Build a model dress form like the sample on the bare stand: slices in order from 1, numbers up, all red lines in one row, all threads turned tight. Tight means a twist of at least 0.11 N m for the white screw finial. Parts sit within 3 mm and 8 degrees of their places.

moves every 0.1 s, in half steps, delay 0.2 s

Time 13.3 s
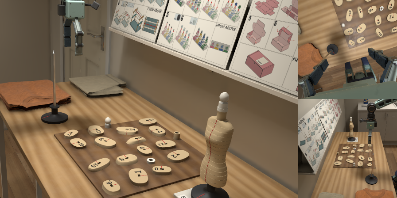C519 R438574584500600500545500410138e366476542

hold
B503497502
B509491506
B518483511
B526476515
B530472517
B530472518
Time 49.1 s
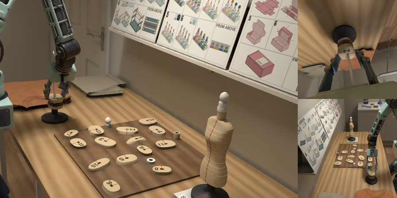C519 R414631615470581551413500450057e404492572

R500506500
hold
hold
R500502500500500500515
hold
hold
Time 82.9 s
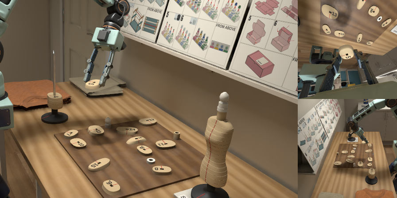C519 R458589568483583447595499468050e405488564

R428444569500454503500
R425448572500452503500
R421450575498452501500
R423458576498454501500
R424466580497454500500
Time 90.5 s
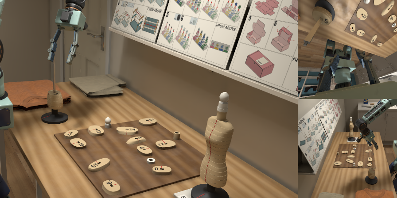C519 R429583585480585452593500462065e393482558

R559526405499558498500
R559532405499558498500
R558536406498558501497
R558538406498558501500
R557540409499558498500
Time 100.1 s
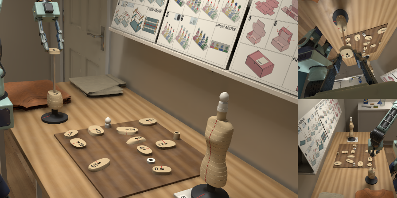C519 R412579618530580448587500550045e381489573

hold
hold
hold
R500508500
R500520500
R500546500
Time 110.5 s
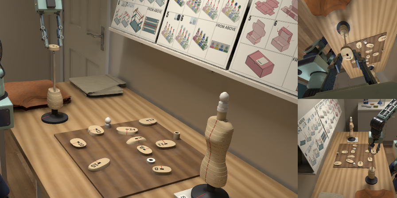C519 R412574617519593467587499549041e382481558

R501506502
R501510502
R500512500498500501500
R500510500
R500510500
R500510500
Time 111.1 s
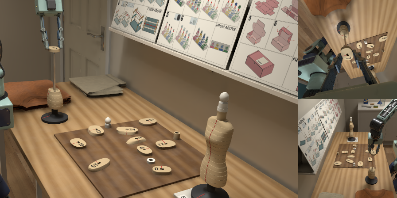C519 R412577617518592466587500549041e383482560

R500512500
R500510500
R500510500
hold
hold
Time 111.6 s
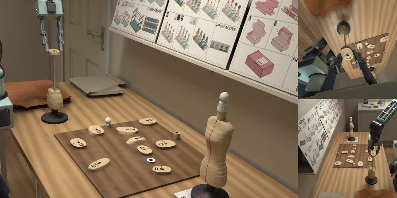C519 R412580617518592467587500549041e383482561

hold
R502506499
R502518499
R500542500
R500566500
R500582500
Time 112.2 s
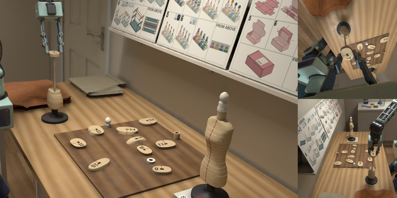C519 R412583617518593467587500549041e383483562

R500586500
R500588500
R500580500
R500568500
R500556500
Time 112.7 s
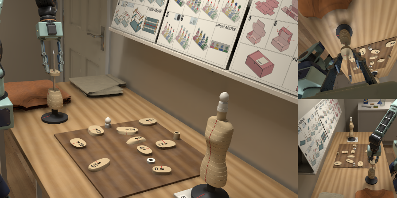C519 R412605617518592466587501549041e384489573

R500540500
R500526500
R500514500
R500506500
R500502500
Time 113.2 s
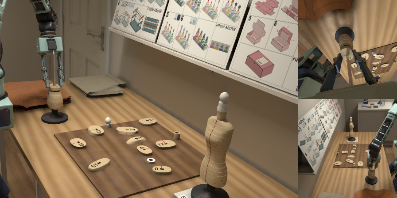C519 R412617617518592466587500549041e385492578

hold
hold
R500500500500500500516
hold
hold
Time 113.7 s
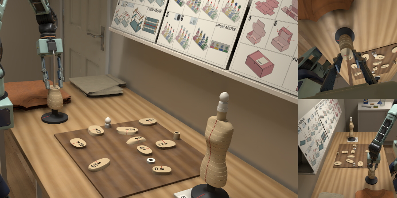C519 R412618617518592467587500549043e385492578

hold
hold
hold
R498492501
R498480504
R496452508
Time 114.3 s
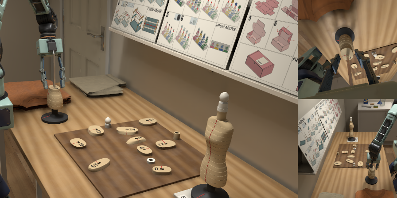C519 R412617617518592466587500549057e385492578

R495422512
R494396508500502500500
R500384500e488468448
R510388481500502500500
R521404462498504501500
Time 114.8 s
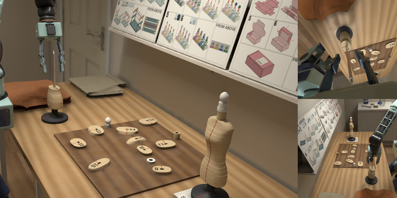C519 R411595619518593467588500548057e383485568

R539430440497506500500
R550456423497508500503
R559484408497508500500
R567506402497510500505
R572522402497512500500
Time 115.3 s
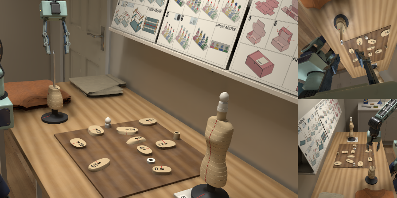C519 R422578602516593466590500543060e384478549

R574532404499510498505
R575540408499510498500
R576544412499512498504
R578548418499512498500
R581552419500510500500
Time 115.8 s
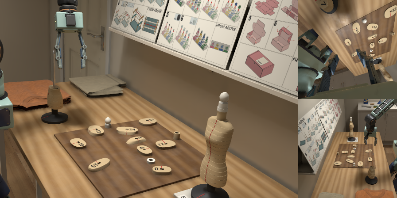C519 R442587576512592464594500533074e388476541

R581552426500510500500
R585554428499512498500
R589556432500510497500e551524546
R590556437500510497503e559530547
R592554443500510497500
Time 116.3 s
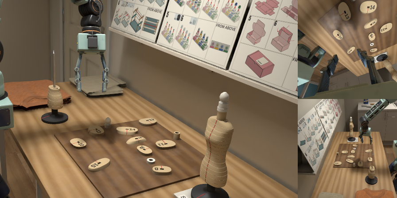C519 R465602554507592462597501523074e399481550

R595556443500510497500
R598556446500508497500
R598556449502508499500
R600558452502508499500
R600558455502506496500
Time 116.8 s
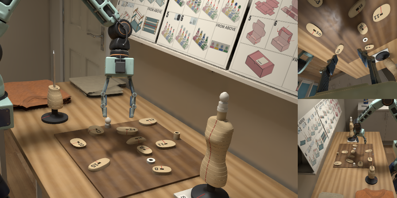C519 R490618538503592462599502513077e423494558

R599556453502506496500
R596552453
R585548456502502499500
R569540464
R553530473500500497500
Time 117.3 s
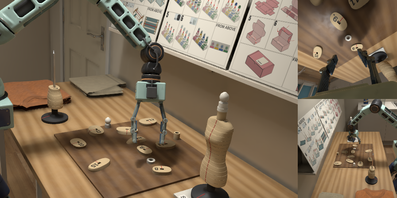C519 R515633524501593463600502507077e446512554

R534520482
R518510490
R509504495500500497500
hold
hold
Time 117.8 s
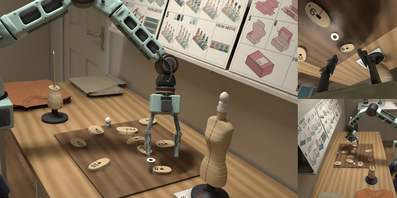C519 R523638519502593463600501507077e452519550

hold
R502504499
R502510496
R501524494
R499534493500498500500
R499540496
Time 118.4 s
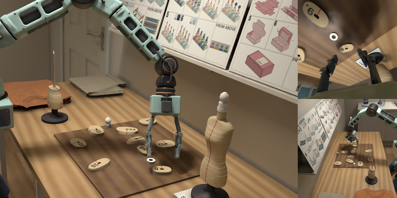C519 R524639518502593463600500507077e453520550

R500536497e511522507
R500530500e508518506
R501520502e505512503
R500512500e503508503
R500506500
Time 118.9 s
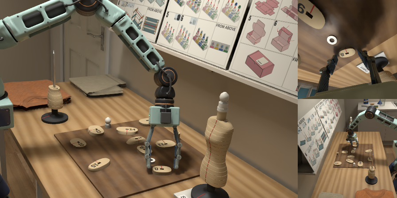C519 R524649518502593463600501508077e456526551

hold
hold
R499500498500500500480
hold
hold
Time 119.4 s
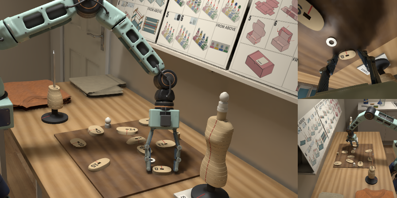C519 R524650518503593463600500508077e456526551

hold
hold
hold
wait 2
Re498502507
Re496508521
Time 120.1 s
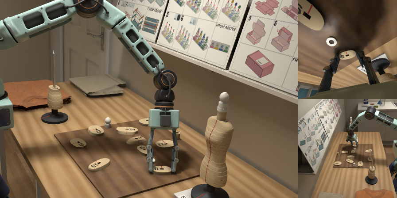C519 R524650517503593463600500508061e456526551

Re494512531
Re492514535
R501498502e494514528
R501492502e493502516
R495478504500498500500e488484507
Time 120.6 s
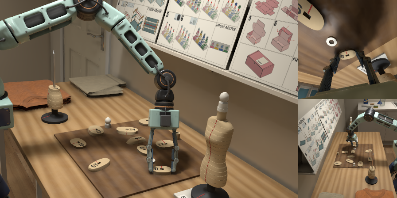C519 R524650518503593463600500508061e455529558

R488452510502492499500e474456506
R475426520500484500500
R460410533498474501500
R446404544498468501500
R435406550498462501500
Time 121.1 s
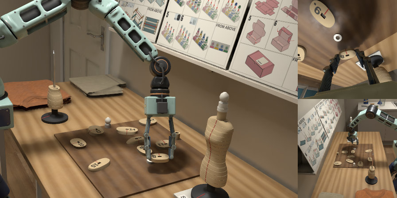C519 R519635522508593464598499520061e445515561

R434414552500460503500
R432418556500458503500
R429420558500458503500
R426422561498458501500
R423424560498456501500
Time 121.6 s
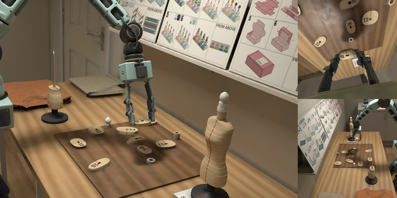C519 R501611537521593469583499556061e417490557

R423426560500456503500
R423430560500456503500
R421432565500456503500
R419434566498456501500
R419436566498458501500
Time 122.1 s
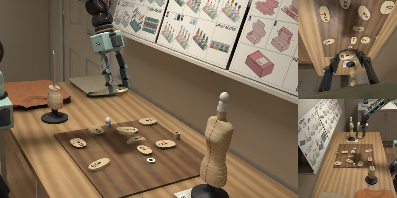C519 R479591554532593481553499585061e391476537

R418440567500458503500
R415442570500456503500e469502417
R415448570501456502500
R415452572500456500500
R410456576498456501500
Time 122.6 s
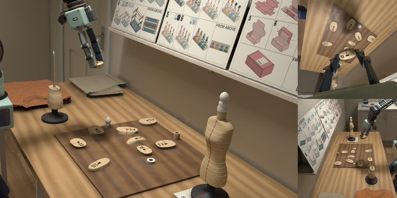C519 R457574573538592495514500599061e379475513

R410462579500458503500
R411470581500458503500
R408478583501458502500
R409490585501462502500
R412504585501466502500
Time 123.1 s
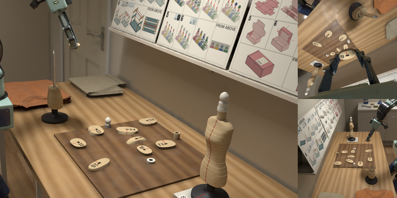C519 R432565594537593510474500597061e379476507

R422520579501470502500
R439532565501478502500
R456536551501486502500
R474532534
R487524519
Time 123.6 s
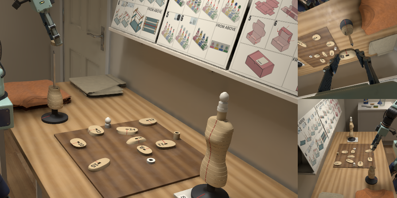C519 R414571613533593518452500588061e380475519

R494514508500498500500
R498504504
hold
R500500500
hold
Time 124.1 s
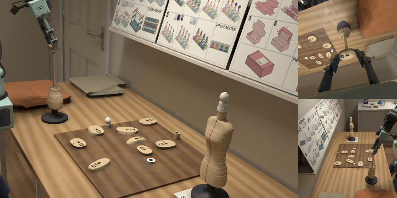C519 R412575616533593518450500587061e380475522

hold
R500502500
R500504500
R500506500
R500506500500502500500
R500508500
R500510500
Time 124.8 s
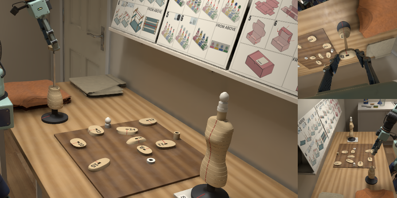C519 R412576616533593518451500587061e380475523

R500510500
R500510500
R500510500
R500510500
R498510501
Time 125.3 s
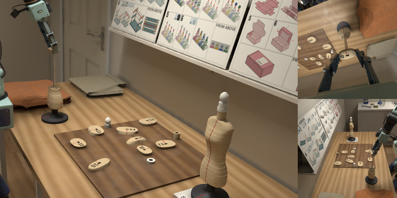C519 R412578616533593518451500587061e380475524

R498510501
R500510500
hold
hold
hold
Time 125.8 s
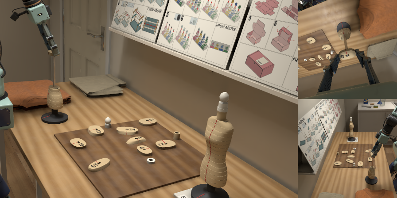C519 R412581616533593518451500587061e380475526

R500506500
R500516500
R500540500
R500560500
R500574500
R500580500
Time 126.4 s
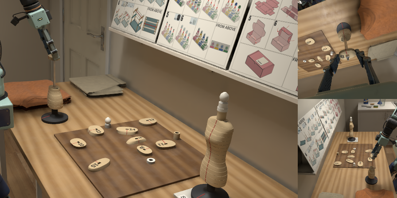C519 R412589616533593518451500587061e380475531

R500578500
R500574500
R500562500e492510553
R500550500501500502500e488510546
R500536500
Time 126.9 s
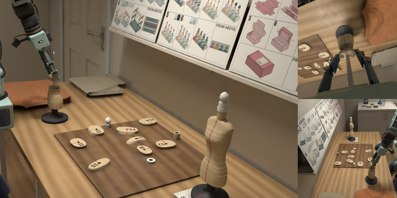C519 R412609616533593518451500587061e380477547

R500524500
R500512500
R500506500
hold
hold
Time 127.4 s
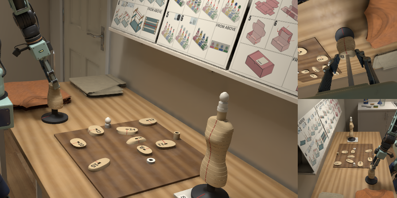C519 R412615616532593518451500587061e379479553

R500500500500500500516
hold
hold
hold
hold
hold
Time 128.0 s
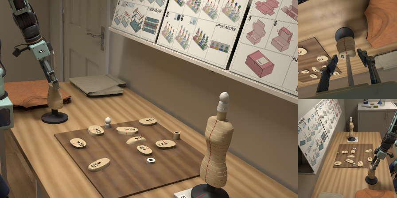C519 R412615616532593518451500587077e378479553

R499496498
R496488495
R486466483497504503500
R475446466497512505500
R473428445496522511500
R480422426495532512497
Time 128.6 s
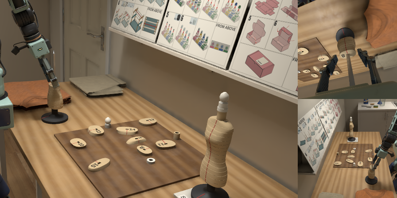C519 R409610613532593516453500589077e379476543

R504430417495542512500
R530446416496548511490
R558466422496554508500e509504441
R580482427497556503493e509504470
R597498436497556500500
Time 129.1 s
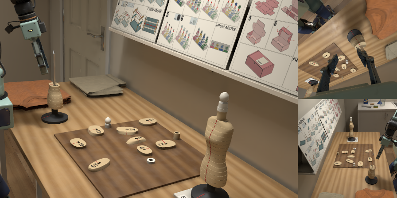C519 R411592593526597504488499599067e381475517

R605510442497556497496
R607522451496552495500
R608530455496550493500
R610540457495548491500
R612546460495544491500
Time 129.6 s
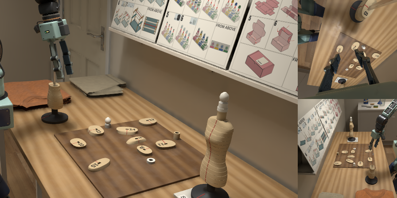C519 R437594577524596490537500593058e383475526

R607552464495540491500
R606558462495536491500
R602564463495530491500
R600566465495526494500
R600568465496522495500
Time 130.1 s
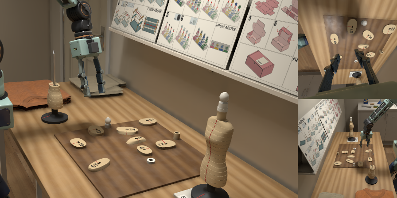C519 R466608566523594476569501572058e397481554

R600570465498516494500
R595568464499510496500
R591566467499508496500
R585558472
R572548477500502497500
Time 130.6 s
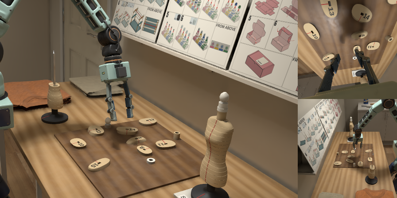C519 R492627557521593470580501559058e421498568

R554534481
R538524490e529528504
R522514495
R510506497
hold
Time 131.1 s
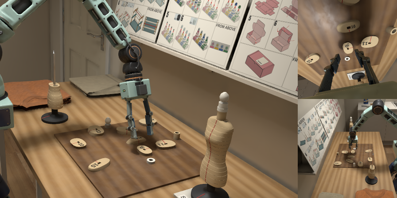C519 R507637552521593469582501558058e433507569

hold
hold
R502506496
R504516492
R505534493
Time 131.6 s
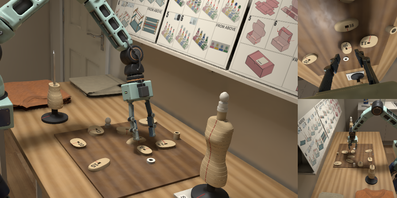C519 R508638551522593469582500558058e433508569

R505546496
R503544497
R502534499
R499520498
R500510500
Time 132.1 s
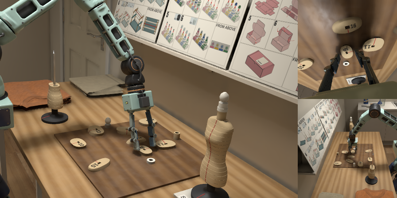C519 R509648550521593469582500558058e438514571

hold
hold
R500498500500500500480
hold
hold
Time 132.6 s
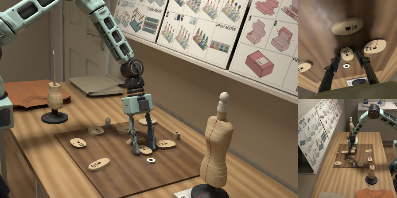C519 R509649550522593469582500558055e439515571

hold
hold
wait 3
R498494501
R497480500500502500500
R491450502500510500500
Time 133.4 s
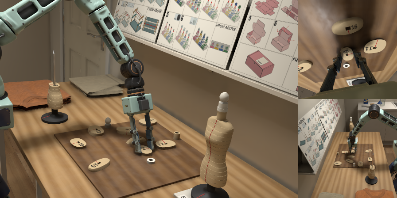C519 R508649550522593469582500558042e438515571

R484424505501522502500
R468404511501536502500e453452497
R457396514500548503500e444454502
R447396520500556503500e446460500
R444404523500560503500e453468500
